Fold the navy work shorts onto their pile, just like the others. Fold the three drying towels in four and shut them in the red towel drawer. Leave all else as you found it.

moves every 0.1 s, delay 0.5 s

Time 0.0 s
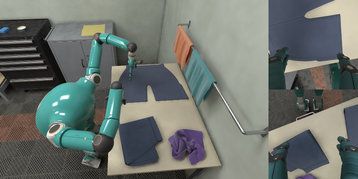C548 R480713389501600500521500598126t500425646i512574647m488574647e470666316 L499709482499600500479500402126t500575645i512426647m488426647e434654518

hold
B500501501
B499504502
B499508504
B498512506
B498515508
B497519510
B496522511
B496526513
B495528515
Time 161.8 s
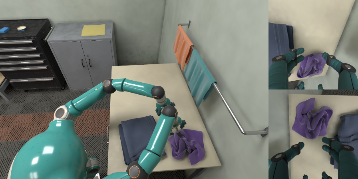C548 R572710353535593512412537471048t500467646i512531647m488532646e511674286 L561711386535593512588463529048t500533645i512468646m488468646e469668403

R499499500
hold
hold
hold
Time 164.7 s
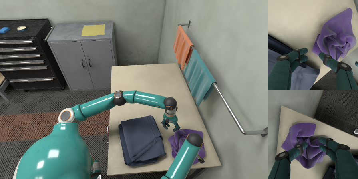C548 R586729324519598510416521451030t500476645i512523647m488523646e523685266 L563730366514598489571483431030t500524646i512477647m488477647e483682389

L500502498
hold
L500500500
hold
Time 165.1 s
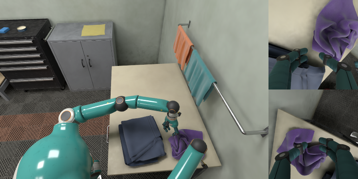C548 R588732319516598510417518447030t500476645i512523647m488523646e524687264 L563733362509599488558485420030t500524646i512477647m488477647e485685382

R500501500 L500501500
R501504500499501501500 L500504501501500501500
R502507500499503502500 L499507501501499501500
R503511500498505503500 L499511501501499501500
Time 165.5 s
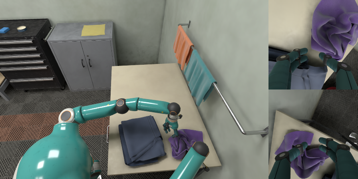C548 R588733318515598510417518447030t500476645i512523647m488523646e524687264 L563734361508599489554486417030t500524646i512477647m488477647e485686380

R504513500498506504500 L500514502502498501500
R504515500498506504500 L500516501502498501500
R503515500498506504500 L500516500502499501500
R502515500498505503500 L499516501502499501500
R501515500498503501500 L500515500501499501500
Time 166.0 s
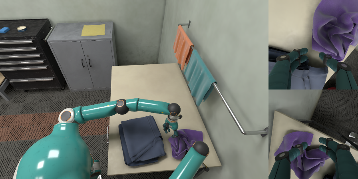C548 R589735318513599509415516449030t500476645i512523647m488523646e524688267 L562736361507599490554488417030t500524646i512477647m488477647e485687380

R500515500499502500500 L500514500
R500513500 L500513499
R500510500 L500510501
R500507500 L500507500
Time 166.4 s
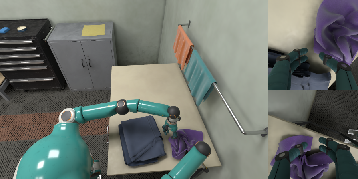C548 R590742318507600504410509457030t500476645i512523647m488523646e522692276 L562744362505600493556491418030t500524646i512477647m488477647e486690380

L500504500
hold
hold
R502502500t500505500i500496500m500496500 L501503499t500495500i500505500m500505500
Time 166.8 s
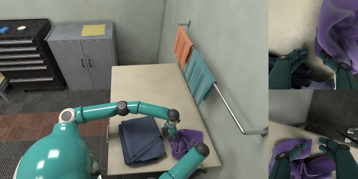C548 R590747318507600503409508458030t500476645i512523647m488523646e523695275 L562748362505600493557492418030t500524646i512477647m488477647e486693381

R503502501500500499500 L502503498500500500500
R504502501501500498500t500505500i500496500m500496500 L502503498499500500500i500505500m500505500
R504502501t500505500i500496500m500496500 L501504498499500499500t500496500i500505500m500505500
R504502502501500498500t500505500i500496501m500496501 L501503498499500499500t500496500i500505500m500505500
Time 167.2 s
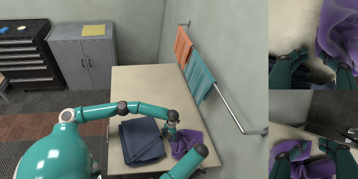C548 R590748318507600503409508458030t500476645i512522646m488523646e523695275 L562749362505600493557491418030t500524645i512477647m488477647e486693381

R503502502501500497500t500505500m500496501 L502503498498500499500t500496501i500505500m500505500
R503502501502500497500t500505500i500496500m500496500 L502503498497500499500i500505500m500505500
R503503501502500497500t500505500i500495500m500495500 L502503498497500499500t500496501i500505500m500505500
R503503501502500497500t500505500i500495500m500495500 L501503499497500498500t500496500i500505500m500505500
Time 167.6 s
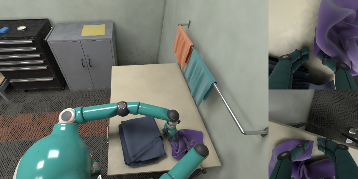C548 R591748318509599504410510459018t500482645i512517646m488518646e523695275 L563749361507599491556489418018t500519645i512484647m488483647e486693381

R502502501501499497500t500505500i500496500m500496500 L501503499498500498500t500495500i500505500m500506500
R502502501501499498500t500505500i500496500m500496500 Lt500495500i500505500m500506500
R501502500t500505500i500496500m500495500 Li500506500m500506500
Rt500506500i500496500 Lt500500499i500507499m500506499
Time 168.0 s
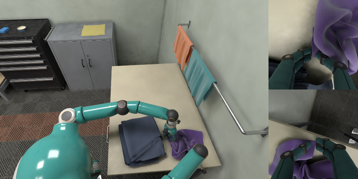C548 R592748319513599506410515459008t500488645i512513646m488513646e524695272 L564749360509599487556485419008t500514645i512489647m488488647e486693383

Rt500506499i500496500m500494500 Lt500500499i500508499m500506499
Rt500502499i500496500m500494499 Lt500494498i500506497m500504498
Ri500495500m500498499 Lt500484494i500512494m500509495
Ri500495500 Lt500476488i500517490m500515491
